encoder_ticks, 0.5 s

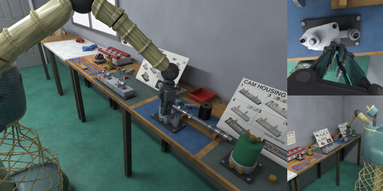R joints 125 3 -22 82 23 -47 160, 840 -445 91, 0 0 -100, -20 -98 0, 8. Torso joints 654. Base. Camera 336 -1075 641, 43 75 -49, 87 -49 2
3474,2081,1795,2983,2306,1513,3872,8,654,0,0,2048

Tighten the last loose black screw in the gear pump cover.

3500,2178,1907,2971,2095,1529,3400,23,654,0,0,2048
